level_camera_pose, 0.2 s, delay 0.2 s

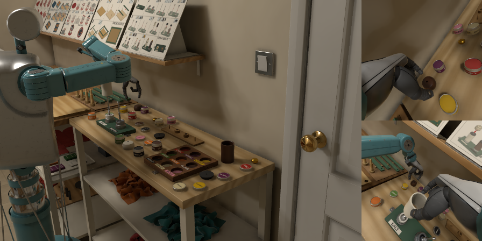R -381 420 1791, -19 97 15, 63 0 77, 31, tips 15 15 124, 15 77 125, 6 45 63. L -289 571 2013, 2 99 -15, -99 0 -14, 35, tips 14 -13 124, 15 -81 126, 6 -44 74. Base. Camera 656, -1 34 94, 100 4 0
R405605698481597515563500577031t500500500i500500500m500500500 L428643753502599485401500486035t500500500i500500500m500500500 B500500500

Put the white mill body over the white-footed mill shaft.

R405618698481597515563500577016t500508499i501492499
